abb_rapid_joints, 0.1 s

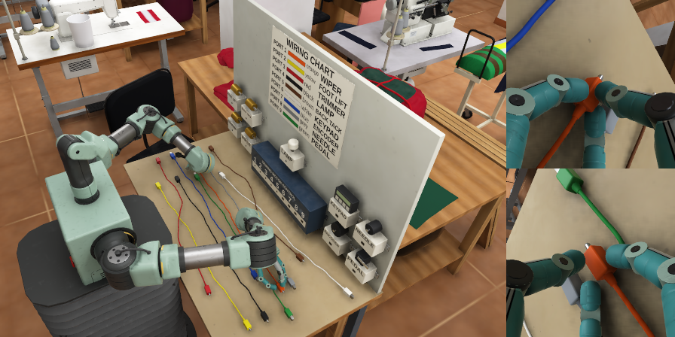R joints 93 25 -124 98 120 -134 31, 500 -314 23, 7 -78 -62, -5 62 -78, 24, tips 0 -14 146, 20 11 147, -20 11 147. L joints 85 40 -112 103 105 -140 19, 511 392 23, 16 76 -63, 13 62 78, 10, tips 0 13 147, 14 -3 144, -12 -3 143. Torso joints 299. Base. Camera -12 -950 1287, 39 63 -68, 86 -51 2
T_ROB_R: MoveAbsJ [92.9,24.6,-123.8,98.1,120.0,-134.3,31.3], vmax, fine, tool0;
T_ROB_R: g_MoveTo 23.5;
T_ROB_R: Set_thumb [0.0,-13.8,146.4];
T_ROB_R: Set_index [19.7,11.3,146.8];
T_ROB_R: Set_middle [-19.7,11.3,146.8];
T_ROB_L: MoveAbsJ [85.3,40.1,-111.6,102.8,104.9,-140.1,18.7], vmax, fine, tool0;
T_ROB_L: g_MoveTo 10.2;
T_ROB_L: Set_thumb [0.0,12.9,147.2];
T_ROB_L: Set_index [13.5,-2.7,144.0];
T_ROB_L: Set_middle [-12.3,-2.8,143.2];
Set_torso [298.8];
Set_base [0.0,0.0,0.0];

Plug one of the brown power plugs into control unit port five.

T_ROB_R: g_MoveTo 23.7;
T_ROB_R: Set_index [19.7,11.6,147.1];
T_ROB_R: Set_middle [-19.7,11.6,147.1];
T_ROB_L: g_MoveTo 6.6;
T_ROB_L: Set_thumb [0.0,11.0,146.7];
T_ROB_L: Set_index [-11.3,0.2,129.7];
T_ROB_L: Set_middle [12.1,0.1,129.3];
Set_base [0.0,0.1,0.0];
